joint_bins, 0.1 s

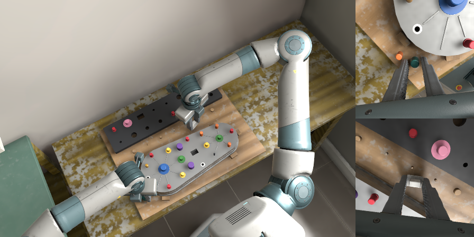R joints -53 135 60 121 111 -76 61, 497 -232 39, 0 0 -100, 10 -99 0, 31. L joints 115 31 -99 131 -71 79 -128, 415 97 34, 0 0 -100, -71 -71 0, 27. Torso joints 371. Base. Camera 37 157 1292, 37 -26 -89, -69 -72 -8

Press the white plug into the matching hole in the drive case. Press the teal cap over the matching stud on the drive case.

128 128 128 128 128 128 128 1 128 128 128 128 128 128 128 0 128 128 128 128
